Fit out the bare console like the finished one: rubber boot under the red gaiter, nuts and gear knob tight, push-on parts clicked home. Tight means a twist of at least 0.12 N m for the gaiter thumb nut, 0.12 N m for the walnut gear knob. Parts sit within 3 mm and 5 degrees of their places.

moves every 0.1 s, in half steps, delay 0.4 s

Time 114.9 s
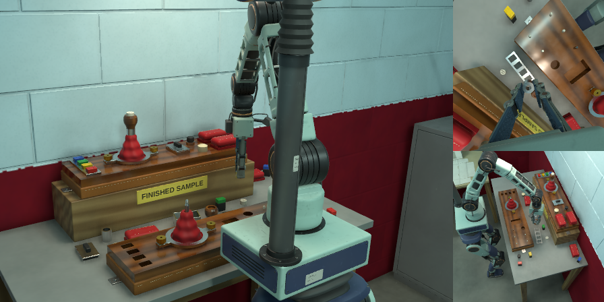C518 R515642639500600502520502402025e528519572

R447480401498410499500
R446478399498412499500
R445478396496414500500
R441480393496416500500
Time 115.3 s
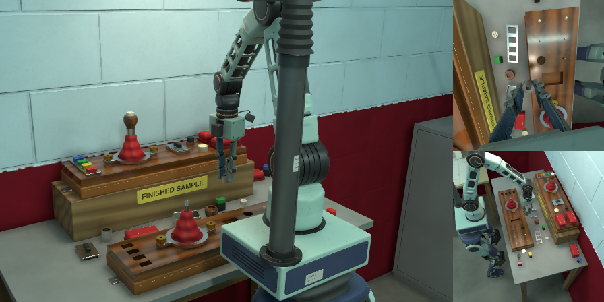C518 R504638618501600502577500437025e531512558

R444482398498428499500
R448486404498440499500
R457492420496456500500
R466498441496472500500
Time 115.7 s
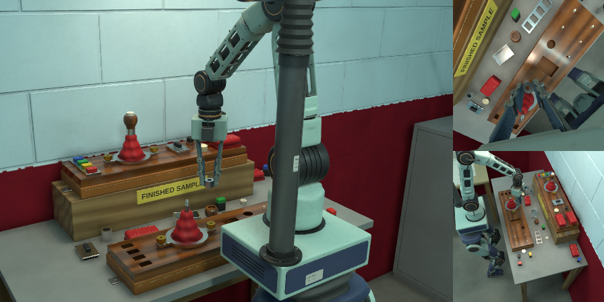C518 R492633595501600502600499498025e536509545

R479506465497484501500
R490512486
R497510497
R500504500
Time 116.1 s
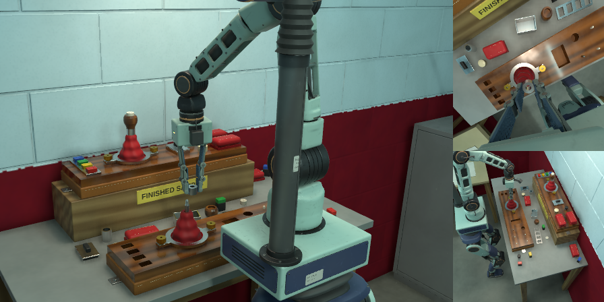C518 R481631576501600501592499539025e538508537

hold
hold
hold
R499500504
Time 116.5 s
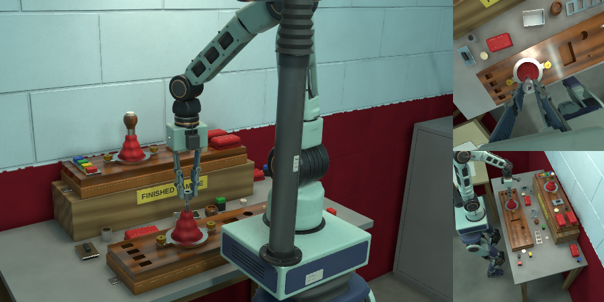C518 R479633573500600501590499543025e537508537

hold
R499506504499500502500
R499512502
R500520500
R500526500
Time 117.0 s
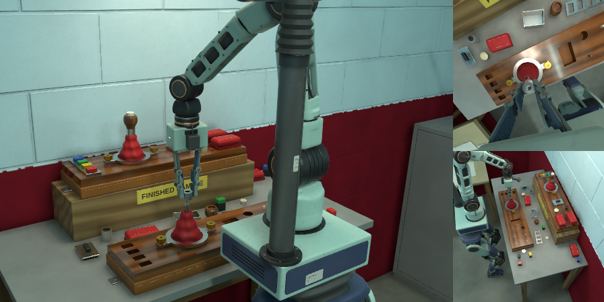C518 R479633573500600501590499543025e537508537

R500532500
R500530500
R501524498
R501514498
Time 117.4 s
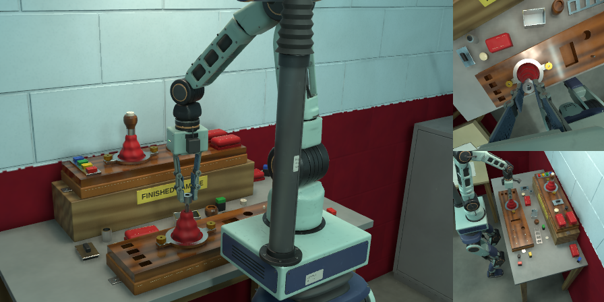C518 R479636574500600500590500543025e535508539

R500506500
R500502500
hold
hold
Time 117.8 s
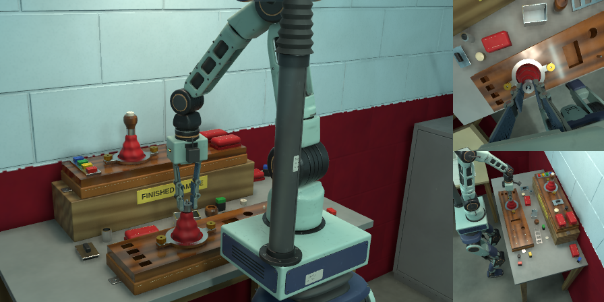C518 R479642574500600501590500543025e532509543

R500500500500500500511
hold
hold
hold
R500488500
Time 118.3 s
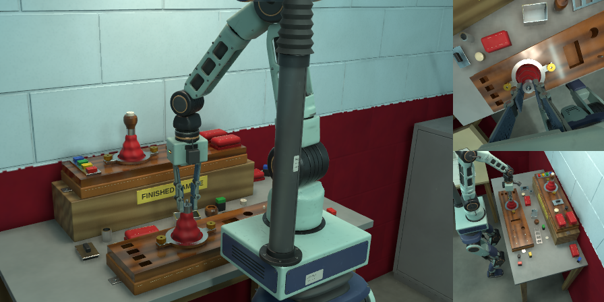C518 R479643574500600501590500543025e531509543

R500470500
R502454507500496500500
R506446524500490500500
R511458547500478500500
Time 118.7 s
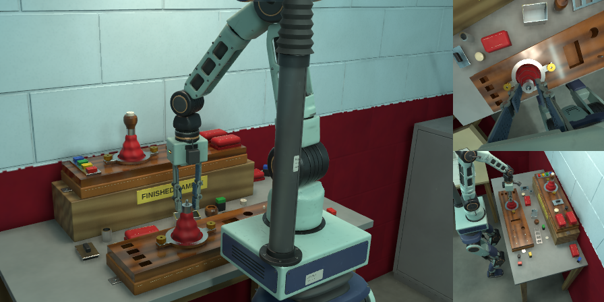C518 R479643574500600500590500543036e531509543

R517486570498460499500
R520516591498442499510
R522540602500426500500
R523554605502416501516
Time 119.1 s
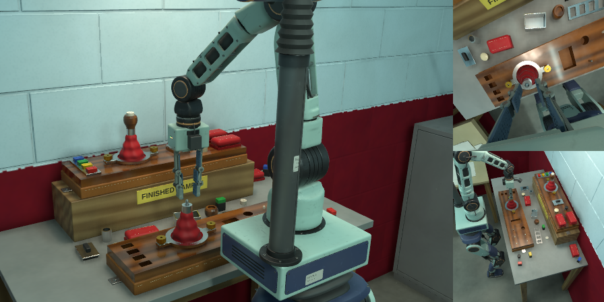C518 R480633577499600501588500548036e536508539

R524562603502412501500
R522566602502410501507
R523568600504412501500e495542600
R523570598504420501500
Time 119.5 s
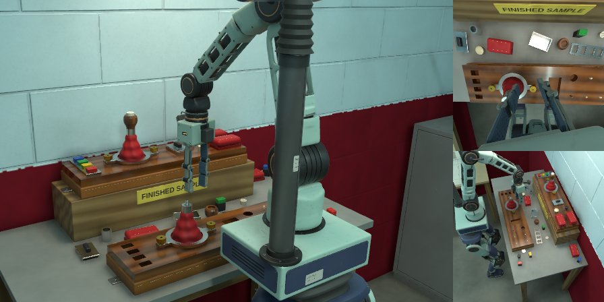C518 R484637597500600499556501583048e532510548

R522568596502432501500
R517562581502448501500
R511552562504464501500
R507540543504478501500
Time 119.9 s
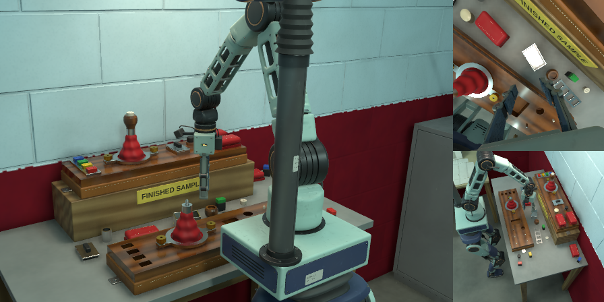C518 R490651619500600500494500600059e528517569

R503528520502490501500
R500516506
R500506500502500501500
hold
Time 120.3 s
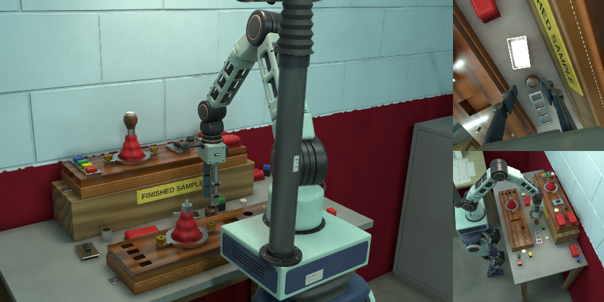C518 R494664635500600500460500591059e529528587

hold
hold
hold
R499512502
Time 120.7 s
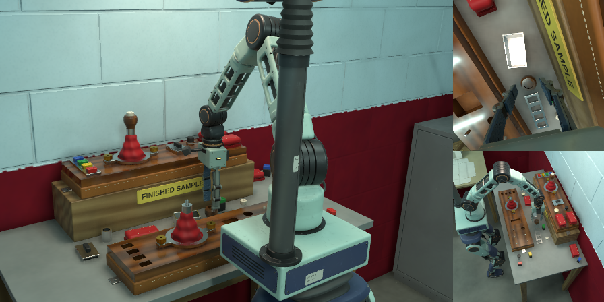C518 R494667637500600500457500590059e529531591

R501526503
R502538501
R500538500
R500530500
R500518500
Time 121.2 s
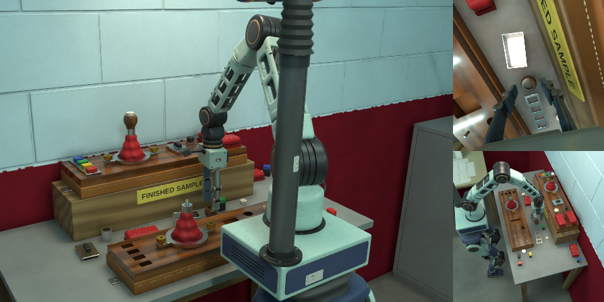C518 R494669637500600501457499590059e528532591

R500508500
hold
hold
R500500500500500500475
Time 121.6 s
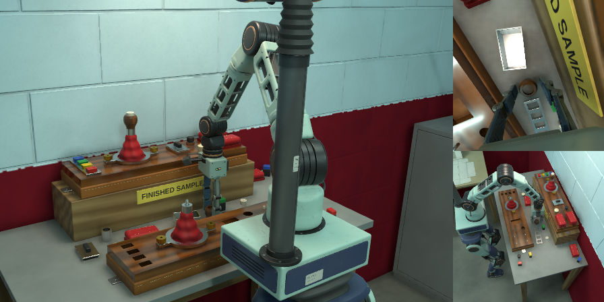C518 R495676637500600501457499590059e527536595

hold
hold
hold
hold
hold
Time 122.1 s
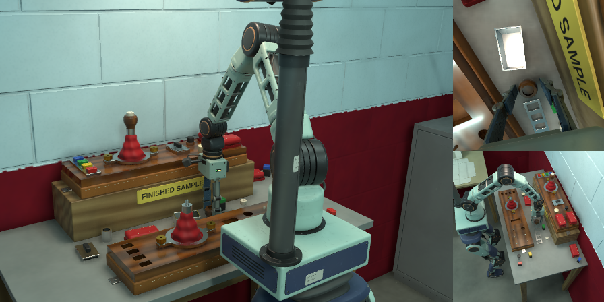C518 R494677637500600501457499590059e526537595

hold
hold
hold
hold
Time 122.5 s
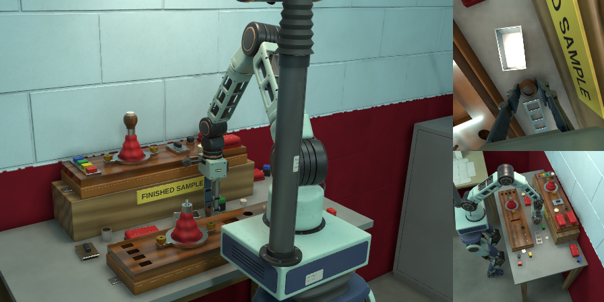C518 R494677637500600501457499590042e526537595

Re506500502
Re522504510
Re536508518
Re542510520
R500498500e542512518
R498490499e537506509
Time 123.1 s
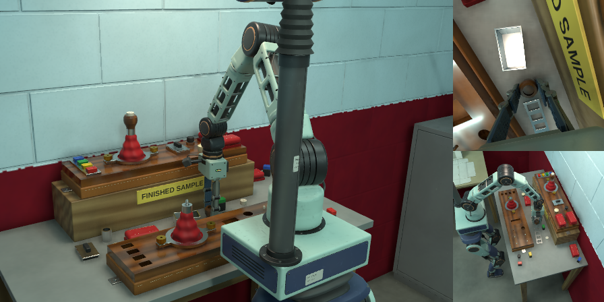C518 R494677637500600501457499590042e527537595

R500472496500498500500e525490495
R495452479500488500500e518470475
R489436453500472500500e516454457
R483426430500454500500e518446445
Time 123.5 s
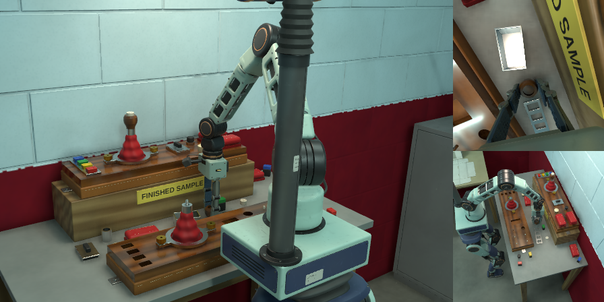C518 R494677637500600501457499590042e535539599

R480422416500436500500
R478424411498422499500
R480428409498416499500
R479434413498412499500
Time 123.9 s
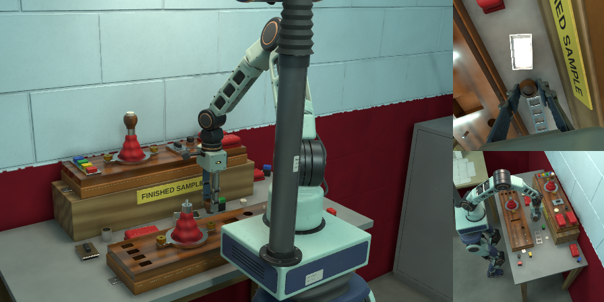C518 R493667632500600501448499585042e539533594

R479438413498410499500
R479438413496410499500
R478436411498410499500
R478438409498414499500e523480449
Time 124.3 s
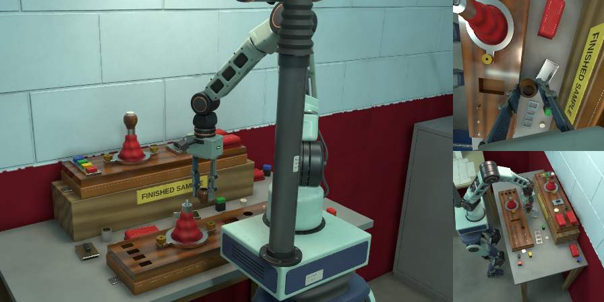C518 R489651613500600502411499545042e544521580

R478444409498424499500
R480458420496438500500
R484476434496456500500
R487492455497474501500
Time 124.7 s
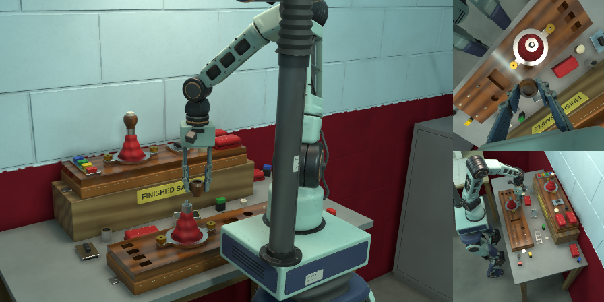C518 R484637594500600502402501480042e548514566

R491506478497488501500
R496512492
hold
hold
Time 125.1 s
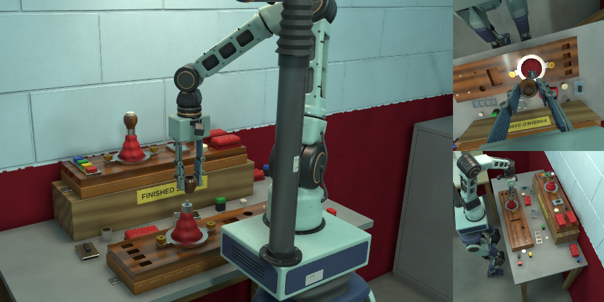C518 R480628577501600501422501438042e552512560

hold
hold
hold
R502506501
